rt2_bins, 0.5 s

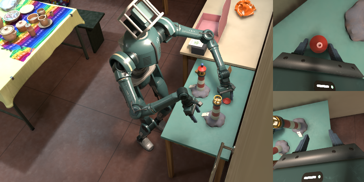R 567 -128 253, 39 15 -91, 35 -94 0, 67. L 576 251 17, 35 -23 -91, -55 -84 0, 68. Base. Camera 1083 -965 1713, -50 40 -77, 73 67 -13

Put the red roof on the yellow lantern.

0 128 128 128 128 128 128 100 128 128 128 128 128 128 135 128 128 128
